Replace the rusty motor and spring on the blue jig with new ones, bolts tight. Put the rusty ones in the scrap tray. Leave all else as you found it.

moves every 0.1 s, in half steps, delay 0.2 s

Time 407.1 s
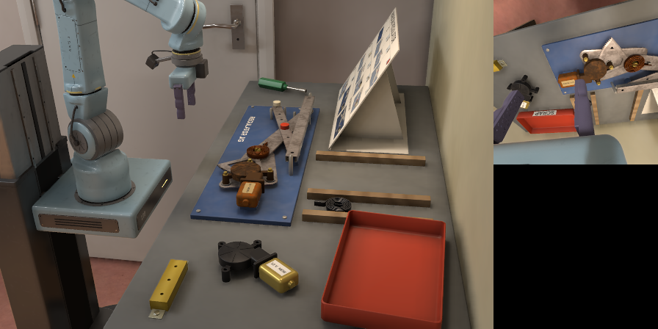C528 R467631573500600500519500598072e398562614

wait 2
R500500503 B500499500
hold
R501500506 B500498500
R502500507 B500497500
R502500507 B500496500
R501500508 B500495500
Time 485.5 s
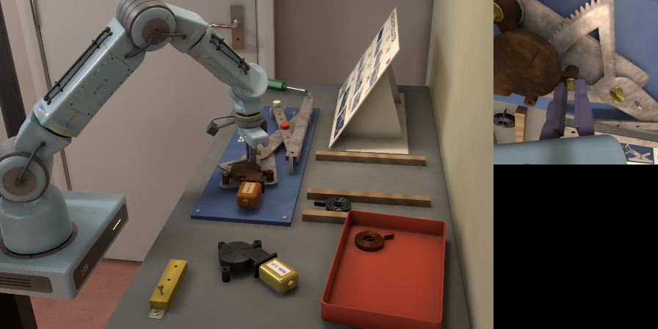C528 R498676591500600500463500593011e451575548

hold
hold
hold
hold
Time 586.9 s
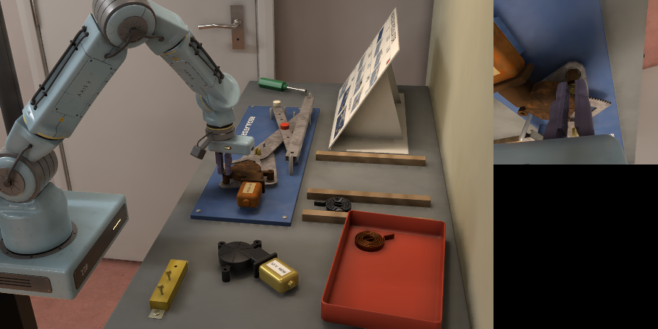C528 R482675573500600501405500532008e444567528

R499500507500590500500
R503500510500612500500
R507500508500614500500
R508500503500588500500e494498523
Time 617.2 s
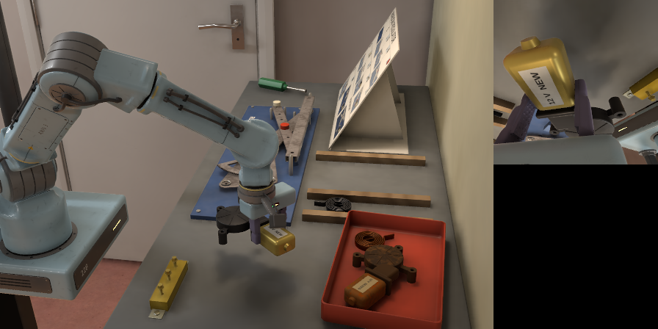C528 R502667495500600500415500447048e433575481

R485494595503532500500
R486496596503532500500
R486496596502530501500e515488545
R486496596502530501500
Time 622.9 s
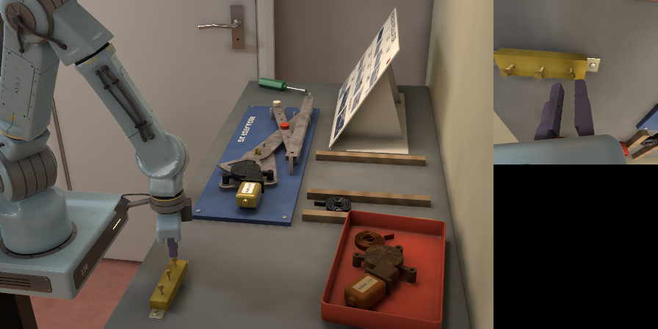C528 R461676494500600500496500600015e416556499

R503514500500542500500
R500512500
R498508499500502500500
R500506497500500500484
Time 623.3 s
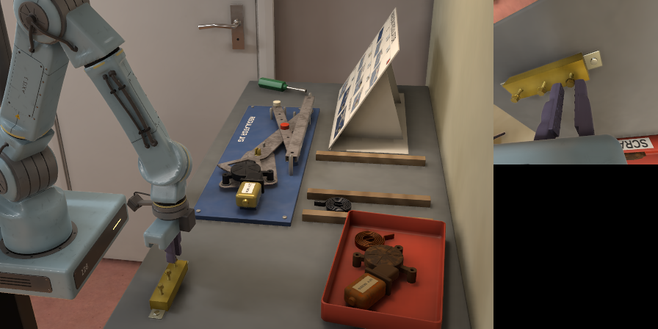C528 R461679494500600500533500594015e421557501

hold
hold
hold
hold
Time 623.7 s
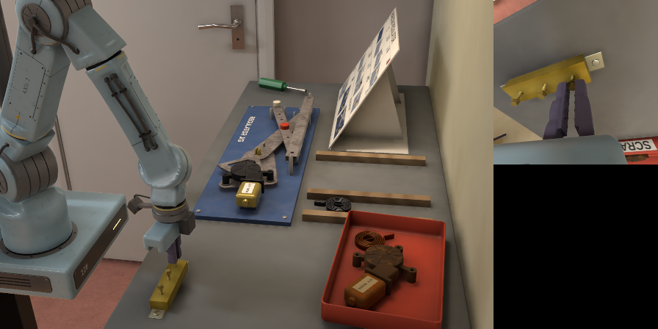C528 R461680494499600500533500594008e422557501

hold
hold
hold
R500480500
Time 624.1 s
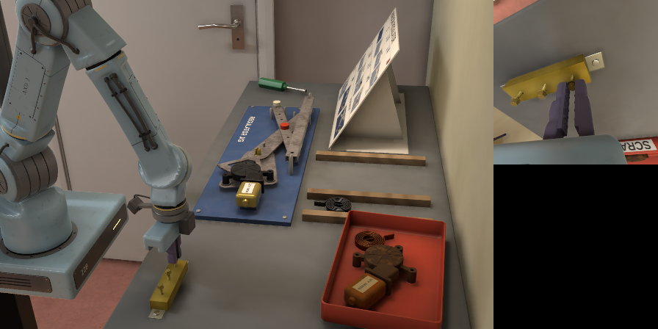C528 R461680494500600500533500594008e422557501

R500456503
R506428512
R515414527500496500500
R525430543500472500500
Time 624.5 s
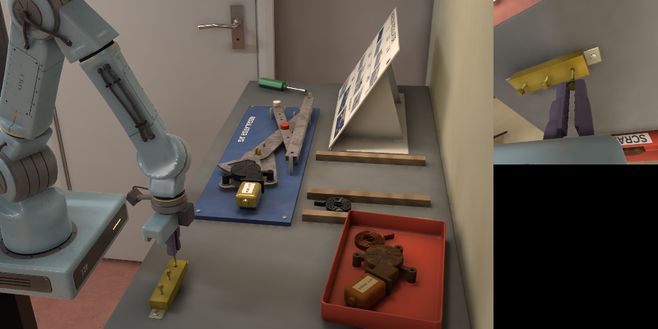C528 R461673494500600500533500594008e418555503

R532458556500444500500
R545482573502424501500
R552494589502416501500
R557500596500414500500
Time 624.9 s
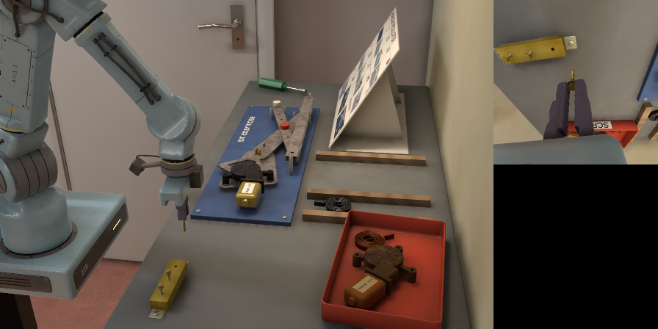C528 R467660504500600500505500600008e410550510

R559500597500416500500
R558500598501416498500
R558500598501416498500e557528499
R556500597500418500500
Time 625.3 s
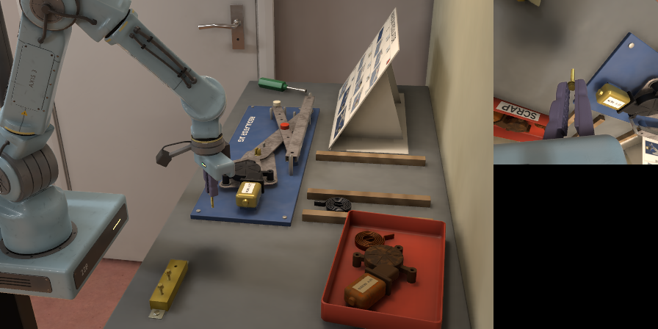C528 R480660525499600500443500582008e419554511

R558500598500418500500
R558500598500418500500
R556500597500418500500
R554502593501414498500
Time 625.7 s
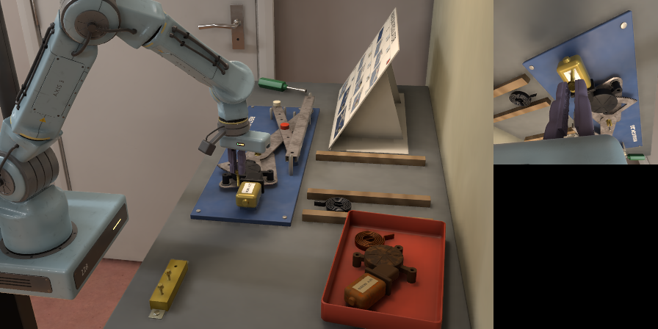C528 R493660547499600500405500532008e433561513

R552502589501414498500
R545506576500426500500
R538512562500442500500
R527520544500466500500
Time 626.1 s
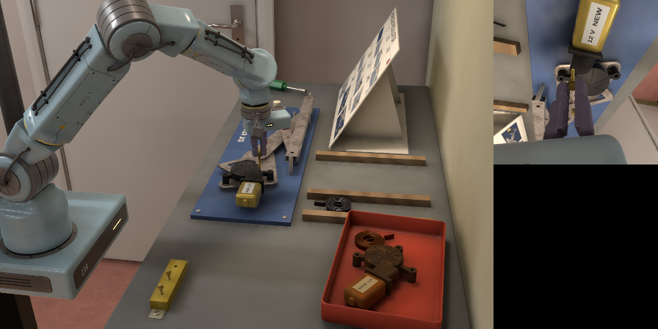C528 R505660569500600500407500464008e451573520

R516526525
R507518511
R502508504
hold
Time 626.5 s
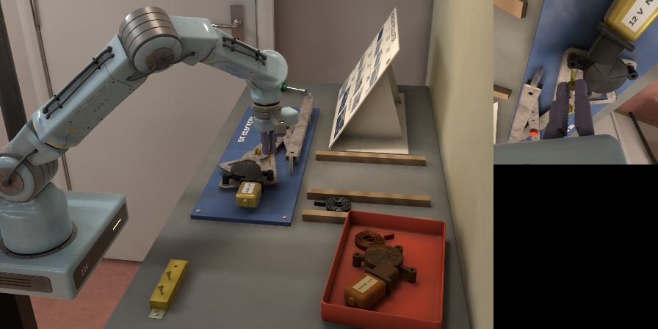C528 R510665576500600500413499450008e457579524

hold
R500504497
R500508497
R498512499
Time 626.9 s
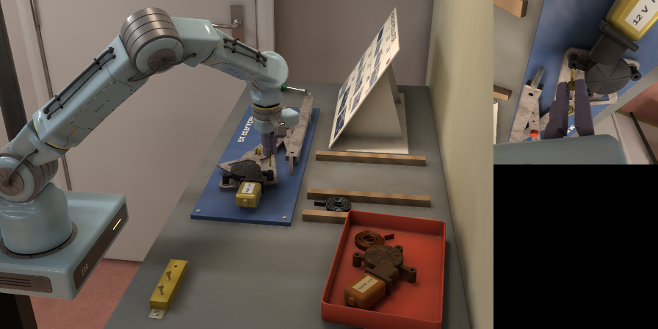C528 R510665576500600500413500450008e457579524

R500512500
R500512500
R500512500
R500508500
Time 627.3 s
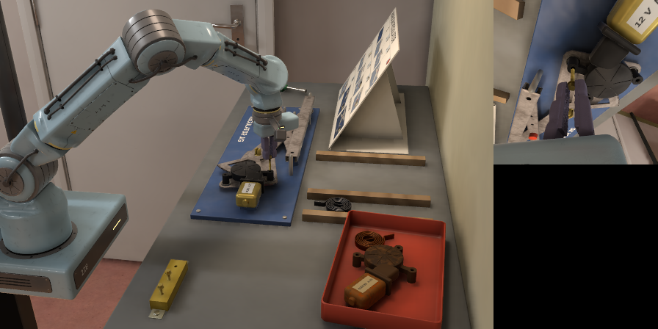C528 R509668576500600500413500450008e457580524

hold
hold
R500510500
R500522500
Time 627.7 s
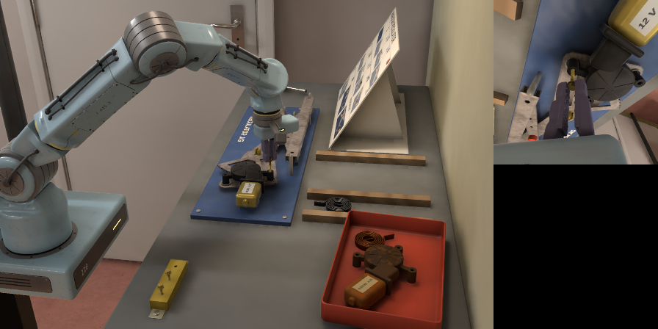C528 R509669576500600500413500450008e458580524

R500528500e513516493
R500524500e511516493
R500518500e507510498
R500510500e503504500
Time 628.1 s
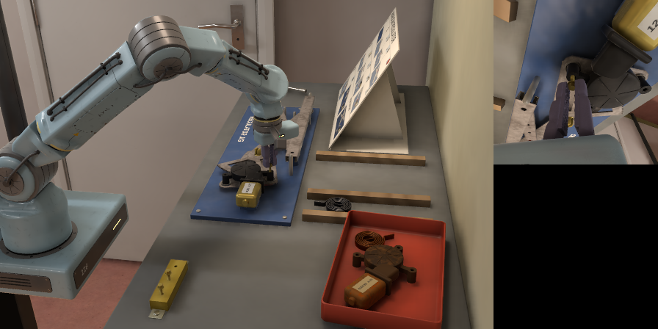C528 R509674576500600500413500450008e460583524

R500506500e502502501
R500504500502500501500
hold
hold
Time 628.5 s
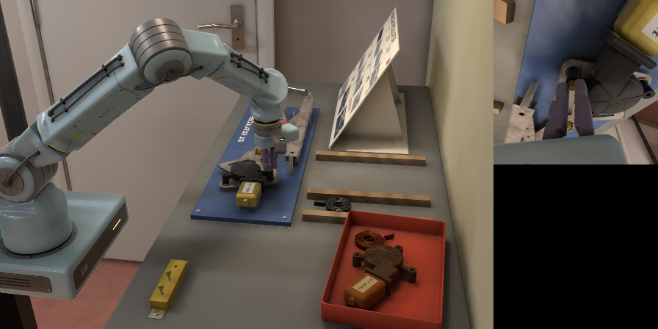C528 R509675576500600500413500450008e460584524

R499504502502544501500
R499504504502586501500
R499504504502602501500
R501504506502606501500
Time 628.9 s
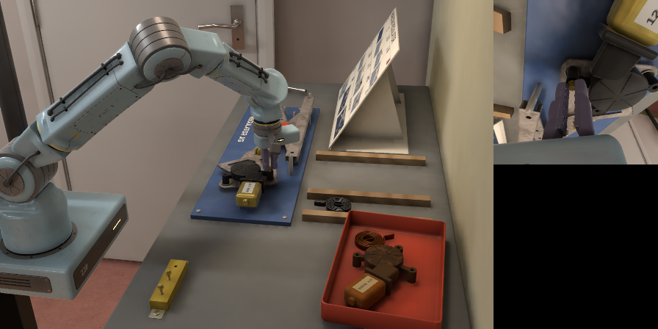C528 R509675576500600500404500471008e460583525

R502504504500608500500
R502504504500608500500
R503504502501610498500
R505504504501612498500e493492525
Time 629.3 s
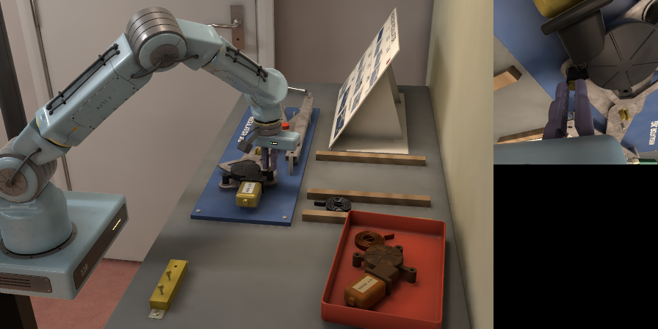C528 R509675577500600500417500556008e457579532

R506504502500614500500
R504504501502612501500
R506504499500614500500
R506504499500614500500
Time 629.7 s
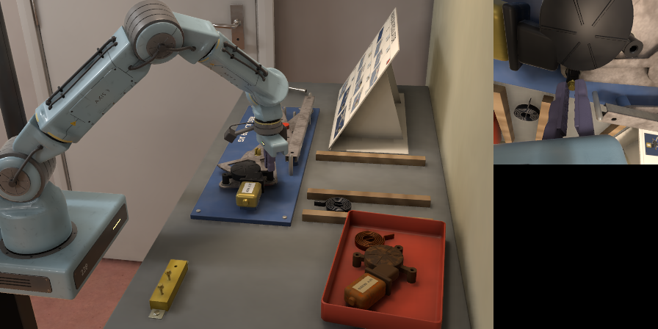C528 R510675577500600500487500599008e455577539

R504504498500614500500
R505504497500612500500
R502504497500602500500
R502504497500584500500
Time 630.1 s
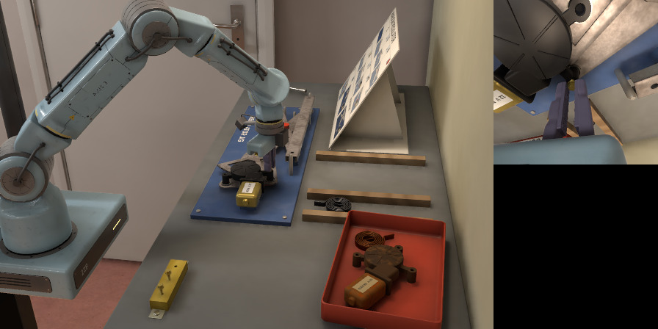C528 R511675577500600500558500582008e453576545

R501504496500556500500
R500504497500526500510
R500504497500506500503
hold
